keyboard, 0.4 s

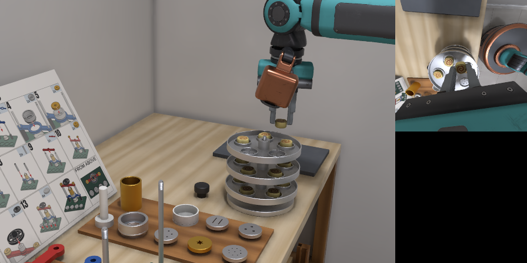R 187 354 1052, 0 100 0, 99 0 -15, 25. Camera 536, 1 35 94, 100 -2 0

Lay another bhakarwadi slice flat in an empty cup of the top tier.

> a13 f17 s58 q2 x1
